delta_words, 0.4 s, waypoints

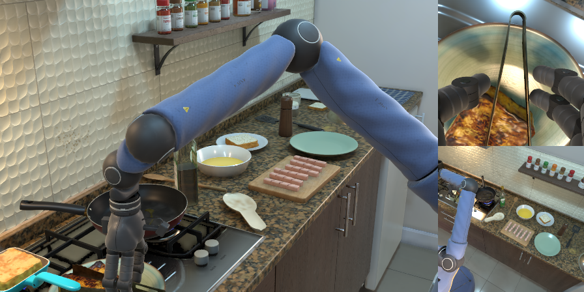R -194 653 911, -3 100 0, -20 0 -98, 47, tips 0 -35 177, 15 34 178, -15 34 178. Base. Camera 1620, -1 36 93, 100 1 0

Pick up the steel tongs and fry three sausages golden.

R right 0 close 12t500504500i500492500m500494500 B500500500
